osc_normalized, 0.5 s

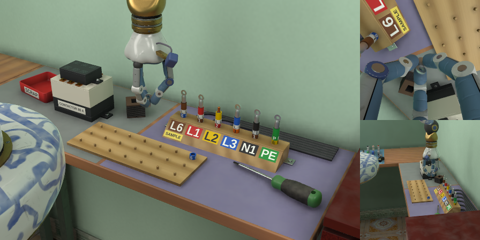R 508 60 805, 0 0 -100, -67 74 0, 7, tips 0 -11 147, 11 6 147, -10 6 147. Base. Camera -151 -544 1243, 69 54 -48, 62 -78 1

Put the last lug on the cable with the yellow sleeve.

[0.216, -0.371, 0.143, -0.006, 0.000, -0.589, 1.00, 0.000, 0.000, 0.000, 0.000, 0.000, 0.000, 0.000, 0.000, 0.000, 0.000, 0.000, 0.000]
